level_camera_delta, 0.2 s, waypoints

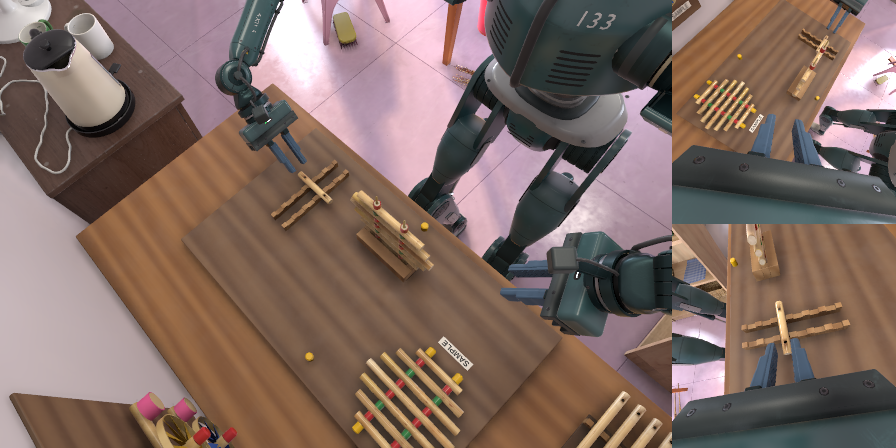R -171 820 517, 48 71 -51, -73 0 -68, 20. L 178 609 178, -53 81 26, 44 -1 90, 25. Base. Camera 1721, -9 91 41, 99 10 0

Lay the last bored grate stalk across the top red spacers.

R500500500500500500500 L500497496498506498500 B500500500
